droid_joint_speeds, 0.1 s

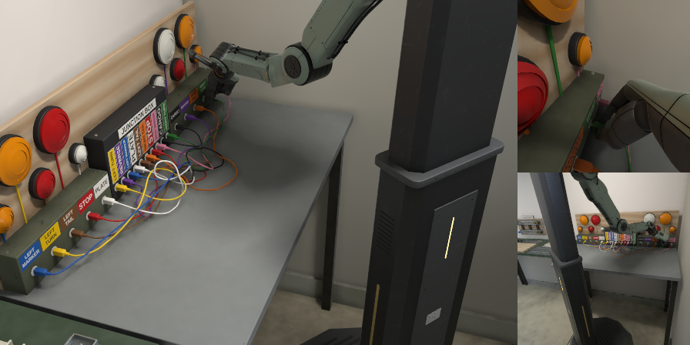R joints -8 26 56 -31 -48 86, 787 40 51, 36 25 -90, 56 -83 0, 0, tips 19 44 148, 21 71 150, 8 54 76, -13 52 67. Torso joints 827. Base. Camera -790 863 880, 71 -45 -54, -54 -84 -1

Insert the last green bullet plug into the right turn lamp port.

[-0.02, 0.03, -0.06, -0.03, 0.02, 0.04, 1.00, 0.000, 0.000, 0.000, 0.000, 0.000, 0.000, 0.000, 0.000, 0.000, 0.000, 0.000, 0.000, 0.000, 0.000, 0.000, 0.00]
